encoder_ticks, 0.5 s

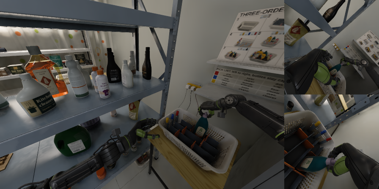R joints 65 69 -60 72 87 -55 -42, 564 -516 974, 15 -29 -95, 83 56 -4, 23, tips 15 27 124, 24 64 126, 6 65 125, -10 43 56, -22 42 51. L joints 40 28 -64 117 6 -23 129, 428 -117 1056, -6 -100 -5, -100 6 -2, 74, tips 15 -2 124, 21 -91 125, 4 -91 125, -12 -92 121, -28 -93 108. Torso joints 442. Base. Head -7 30. Camera 114 -14 1436, 86 -10 -50, -12 -99 0
2789,2836,1367,2870,3035,1418,1566,23,15,27,124,24,64,126,6,65,125,-10,43,56,-22,42,51,2501,2371,1325,3375,2117,1787,3516,74,15,-2,124,21,-91,125,4,-91,125,-12,-92,121,-28,-93,108,442,0,0,2048,1969,2387

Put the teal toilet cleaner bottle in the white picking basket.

2792,2834,1368,2866,3035,1411,1564,8,16,44,119,22,57,124,6,57,122,-10,43,56,-22,42,51,2502,2369,1324,3374,2117,1787,3516,74,15,-3,124,21,-91,125,4,-91,125,-12,-92,121,-28,-94,108,442,0,0,2048,1969,2387
